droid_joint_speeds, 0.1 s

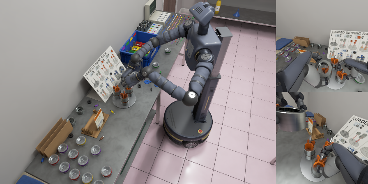R joints 64 8 -67 74 50 -55 51, 621 123 134, -11 42 -90, 95 30 2, 28, tips 15 26 123, 23 70 125, 7 69 124, -10 42 56, -22 42 51. L joints 76 61 -67 105 69 -61 67, 603 230 269, 8 -48 -87, -98 -21 2, 56, tips 15 -11 124, 23 -83 125, 6 -83 125, -10 -43 56, -22 -42 51. Torso joints 724. Base. Camera 571 1276 1305, -2 -67 -74, -100 6 -4

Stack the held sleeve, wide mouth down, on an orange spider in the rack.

[0.21, 0.07, 0.10, 0.14, 0.18, -0.27, 0.01, 0.59, 0.000, 0.000, 0.000, 0.000, 0.000, 0.000, 0.000, 0.000, 0.000, 0.001, -0.026, 0.015, 0.009, -0.013, 0.034, 0.02, -0.53, -0.23, 0.01, -0.59, -0.15, 0.72, 0.57, 0.000, 0.000, 0.000, 0.000, 0.000, 0.000, 0.000, 0.000, 0.000, 0.000, 0.000, 0.000, 0.000, 0.000, 0.000, -0.005, 0.000, 0.000, 0.00]
